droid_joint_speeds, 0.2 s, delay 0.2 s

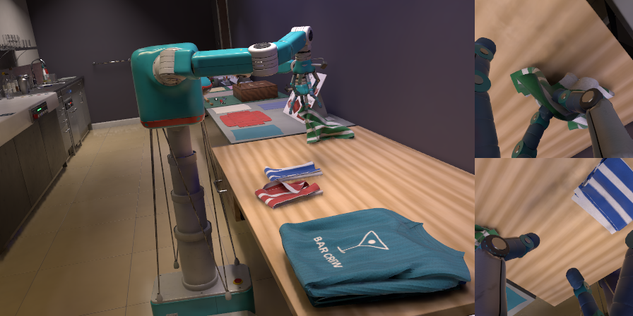R joints 81 39 -59 81 87 -94 -124, 529 -129 1098, 4 12 -99, -100 -1 -4, 43, tips 0 -28 124, 97 0 108, 0 28 123, -96 0 108. L joints 67 33 -55 55 68 -85 -56, 609 249 950, 8 0 -100, -7 100 -1, 0, tips 0 8 122, 76 0 121, 0 -3 120, -75 0 122. Torso joints 531. Base. Camera 151 -1790 1357, 5 96 -29, 99 -8 -11

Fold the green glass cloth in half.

[-0.08, 0.08, 0.03, 0.17, -0.03, 0.09, 0.11, 0.66, 0.000, 0.000, 0.000, 0.000, 0.000, 0.000, 0.000, 0.000, 0.000, 0.000, 0.000, 0.000, 0.01, 0.06, 0.02, 0.15, 0.02, -0.08, 0.09, 1.00, 0.000, 0.000, 0.000, 0.000, 0.000, 0.000, 0.000, 0.000, 0.000, 0.000, 0.000, 0.000, 0.000, 0.000, 0.000, 0.00]
